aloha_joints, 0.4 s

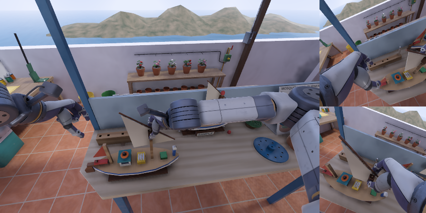R joints 92 40 -90 129 53 -73 104, 470 -22 250, 0 36 -93, 100 -1 0, 15, tips 15 30 124, 23 60 126, 7 61 125, -9 40 59, -20 37 57. L joints 64 64 -41 132 71 -85 69, 469 201 326, 3 -32 -95, -100 -5 -1, 40, tips 15 -9 124, 15 -84 125, 6 -43 74, -10 -40 66, -21 -39 60. Torso joints 766. Base. Camera 136 -12 640, 78 -11 -61, -13 -99 0
[1.123, 1.115, -0.717, 2.306, 1.234, -1.487, 1.206, 0.41, 0.015, -0.009, 0.124, 0.015, -0.084, 0.125, 0.006, -0.043, 0.074, -0.010, -0.040, 0.066, -0.021, -0.039, 0.060, 1.613, 0.690, -1.579, 2.259, 0.928, -1.274, 1.809, 0.16, 0.015, 0.030, 0.124, 0.023, 0.060, 0.126, 0.007, 0.061, 0.125, -0.009, 0.040, 0.059, -0.020, 0.037, 0.057, 0.766, 0.000, 0.000, 0.000]

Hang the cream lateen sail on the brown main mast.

[1.125, 1.115, -0.716, 2.305, 1.237, -1.488, 1.206, 0.41, 0.015, -0.009, 0.124, 0.015, -0.085, 0.125, 0.006, -0.043, 0.074, -0.010, -0.040, 0.066, -0.021, -0.038, 0.059, 1.600, 0.689, -1.613, 2.260, 0.887, -1.254, 1.828, 0.01, 0.017, 0.047, 0.120, 0.022, 0.051, 0.122, 0.006, 0.053, 0.122, -0.010, 0.040, 0.059, -0.019, 0.038, 0.058, 0.765, 0.000, 0.000, 0.000]
